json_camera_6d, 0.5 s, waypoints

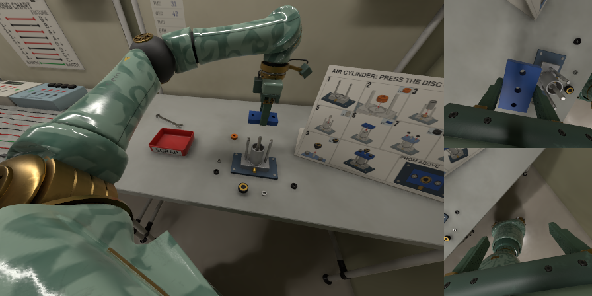R 399 80 108, 0 72 69, 75 46 -48, 110. L 132 -102 472, -1 73 69, -17 68 -72, 54. Base. Head 42 44. Camera 396, 0 -72 -69
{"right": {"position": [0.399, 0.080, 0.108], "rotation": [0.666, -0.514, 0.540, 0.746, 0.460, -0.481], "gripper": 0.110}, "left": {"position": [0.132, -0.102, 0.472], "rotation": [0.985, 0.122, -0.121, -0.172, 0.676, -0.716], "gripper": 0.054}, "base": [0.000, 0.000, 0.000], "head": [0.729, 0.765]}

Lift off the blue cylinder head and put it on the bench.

{"right": {"position": [0.399, 0.080, 0.108], "rotation": [0.666, -0.514, 0.541, 0.746, 0.461, -0.481], "gripper": 0.110}, "left": {"position": [0.142, -0.059, 0.575], "rotation": [0.985, 0.124, -0.120, -0.172, 0.682, -0.711], "gripper": 0.043}, "base": [0.000, 0.000, 0.000], "head": [0.728, 0.764]}
